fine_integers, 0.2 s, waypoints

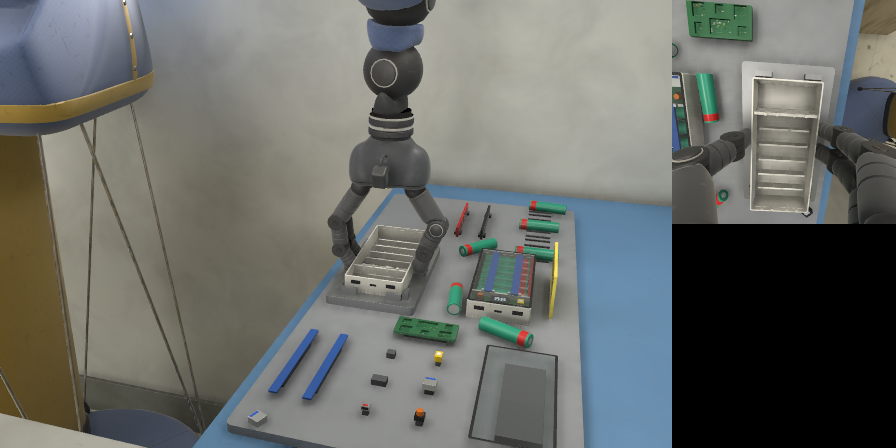R 650 -175 47, -1 1 -100, -99 12 1, 76, tips 0 -50 177, 15 48 178, -15 49 178. Base. Camera 739 -1048 433, -17 92 -36, 98 18 0
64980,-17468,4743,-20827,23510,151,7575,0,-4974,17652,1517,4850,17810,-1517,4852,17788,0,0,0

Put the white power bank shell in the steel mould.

64975,-17576,4709,-20830,23510,149,6008,0,-3662,17453,1517,3738,17710,-1517,3837,17688,-1,12,1
